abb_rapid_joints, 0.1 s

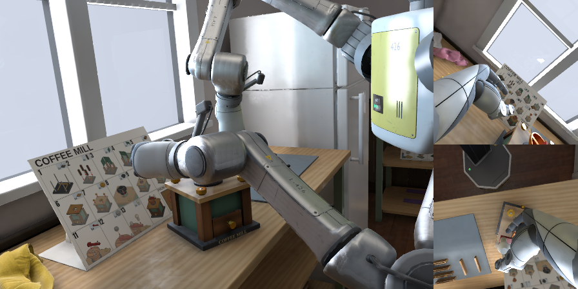R joints 125 39 -131 111 -73 59 152, 484 -197 239, 19 -83 -52, -9 51 -86, 48, tips 11 7 134, 16 94 136, 7 47 80, -11 43 71. L joints 26 34 -24 121 47 -42 84, 642 62 284, 5 -97 -24, -100 -5 0, 16, tips 15 -28 135, 17 -74 135, 7 -47 80, -11 -43 71. Torso joints 750. Base. Camera 514 845 473, 0 -97 -23, -100 2 -8
T_ROB_R: MoveAbsJ [124.7,39.1,-131.3,110.5,-72.6,58.9,152.2], vmax, fine, tool0;
T_ROB_R: g_MoveTo 47.7;
T_ROB_R: Set_thumb [11.4,6.9,134.3];
T_ROB_R: Set_index [16.1,94.4,135.7];
T_ROB_R: Set_middle [6.9,47.4,80.4];
T_ROB_R: Set_ring [-10.7,43.3,71.5];
T_ROB_L: MoveAbsJ [25.9,34.3,-24.2,120.8,47.2,-42.0,84.1], vmax, fine, tool0;
T_ROB_L: g_MoveTo 16.3;
T_ROB_L: Set_thumb [14.8,-27.9,134.7];
T_ROB_L: Set_index [16.7,-73.7,135.0];
T_ROB_L: Set_middle [7.0,-47.0,80.3];
T_ROB_L: Set_ring [-10.6,-43.5,71.4];
Set_torso [749.6];
Set_base [0.0,0.0,0.0];

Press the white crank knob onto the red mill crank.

T_ROB_R: MoveAbsJ [125.5,28.7,-133.4,107.8,-73.3,64.8,158.5], vmax, fine, tool0;
T_ROB_R: g_MoveTo 48.3;
T_ROB_R: Set_thumb [11.1,7.1,134.3];
T_ROB_R: Set_index [16.1,94.5,135.7];
T_ROB_R: Set_middle [6.9,47.4,79.7];
T_ROB_R: Set_ring [-10.7,43.3,71.6];
T_ROB_L: Set_thumb [14.6,-27.7,134.7];
T_ROB_L: Set_index [16.6,-73.9,135.0];
T_ROB_L: Set_middle [6.8,-47.0,79.6];
T_ROB_L: Set_ring [-10.6,-43.5,71.5];
